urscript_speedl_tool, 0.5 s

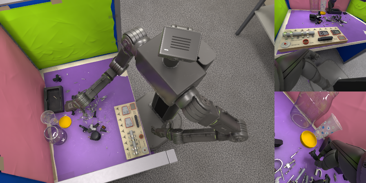R -354 1343 391, -3 99 16, -98 0 -21, 1, tips 13 30 105, 13 49 106, 5 37 55, -8 35 49, -18 34 45. L 191 1344 303, 8 73 68, 88 -38 30, 81, tips 13 10 103, 18 -89 104, 3 -90 105, -11 -90 102, -24 -88 86. Base. Camera 1385, 4 93 36, 100 -4 0

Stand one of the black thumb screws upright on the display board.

speedl(in_tool([0.018, -0.013, -0.045, -0.03, 0.09, -0.04]), a=5) # right
rq_move(255) # right
set_thumb([0.000, 0.000, 0.000]) # right
set_index([0.000, 0.000, 0.000]) # right
set_middle([0.000, 0.000, 0.000]) # right
set_ring([0.000, 0.000, 0.000]) # right
set_little([0.000, 0.000, 0.000]) # right
speedl(in_tool([0.000, 0.000, 0.000, 0.00, 0.00, 0.00]), a=5) # left
rq_move(0) # left
set_thumb([0.000, 0.000, 0.000]) # left
set_index([0.000, 0.000, 0.000]) # left
set_middle([0.000, 0.000, 0.000]) # left
set_ring([0.000, 0.000, 0.000]) # left
set_little([0.000, 0.000, 0.000]) # left
set_base([0.000, 0.000, 0.000])
